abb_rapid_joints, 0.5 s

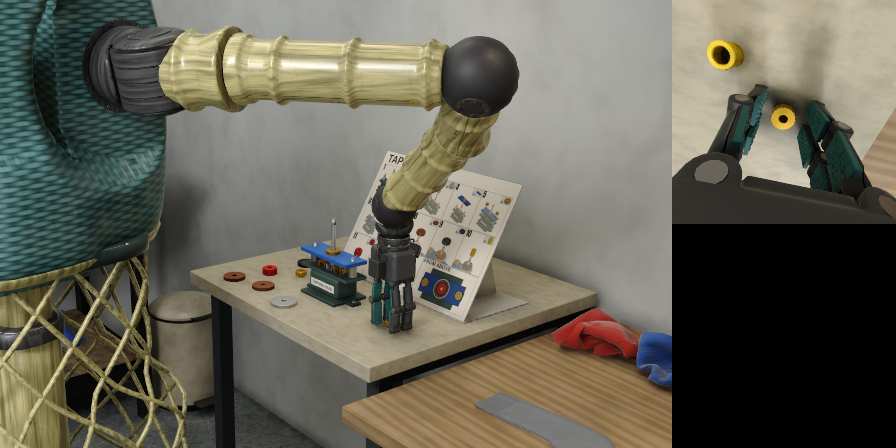R joints 102 67 38 125 -112 -54 -105, 496 -370 20, 0 0 -100, -21 -98 0, 46. Torso joints 829. Base. Camera -811 -1478 708, 69 67 -28, 70 -72 1
MoveAbsJ [101.7,67.4,38.0,124.9,-112.5,-54.4,-105.4], vmax, fine, tool0;
g_MoveTo 45.8;
Set_torso [828.5];
Set_base [0.0,0.0,0.0];

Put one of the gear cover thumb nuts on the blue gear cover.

MoveAbsJ [101.0,67.9,39.0,125.2,-112.6,-55.0,-105.5], vmax, fine, tool0;
g_MoveTo 5.8;
